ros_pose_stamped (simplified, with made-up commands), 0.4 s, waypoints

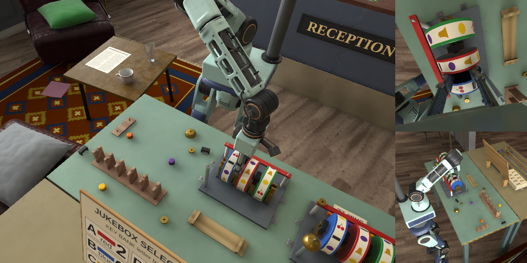R 427 216 116, 0 0 -100, 100 -8 0, 41. Base. Camera 941 279 855, -59 -27 -76, -46 88 5
pose: {position: {x: 0.4266, y: 0.2155, z: 0.1162}, orientation: {x: -0.735, y: -0.679, z: 0.002, w: 0.001}}
gripper: {position: 0.0411}
base: {forward: 0.0000, left: 0.0000, turn_left: 0.000}

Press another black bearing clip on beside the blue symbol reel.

pose: {position: {x: 0.4265, y: 0.2156, z: 0.1308}, orientation: {x: -0.735, y: -0.678, z: 0.002, w: 0.001}}
base: {forward: 0.0001, left: 0.0001, turn_left: 0.000}
